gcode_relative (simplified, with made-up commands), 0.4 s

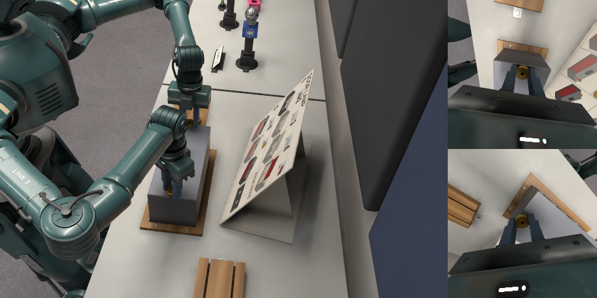R 418 -127 133, -1 0 -100, -76 65 0, 26. L 419 133 132, 0 0 -100, 100 -5 0, 24. Base. Camera 573 -832 927, -4 74 -67, 99 10 5

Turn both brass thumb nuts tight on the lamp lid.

T1 G91 G1 X0.3 Y0.4 Z0.1 A0.0 B0.1 C-23.4 S0.0
T2 G91 G1 X0.0 Y0.0 Z0.0 A0.0 B0.0 C-23.1 S0.0
